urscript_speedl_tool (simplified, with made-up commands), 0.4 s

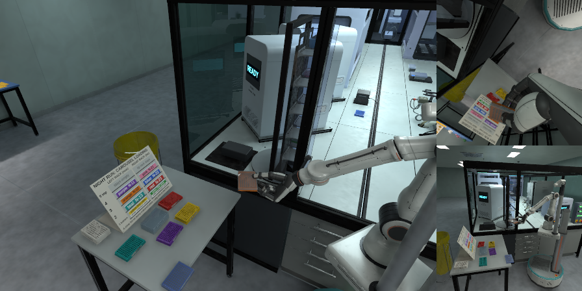R 168 776 937, -91 1 41, 1 100 -1, 10, tips 21 51 176, 33 83 177, 9 83 177, -14 61 80, -31 59 73. Base. Camera 1094, 0 53 85, 100 1 0

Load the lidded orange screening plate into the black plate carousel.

speedl(in_tool([0.152, -0.054, -0.123, -0.01, -0.43, 0.01]), a=5)
rq_move(255)
set_thumb([0.000, 0.000, 0.000])
set_index([0.000, 0.000, 0.000])
set_middle([0.000, 0.000, 0.000])
set_ring([0.000, 0.000, 0.000])
set_little([0.000, 0.000, 0.000])
set_base([0.000, 0.000, 0.000])
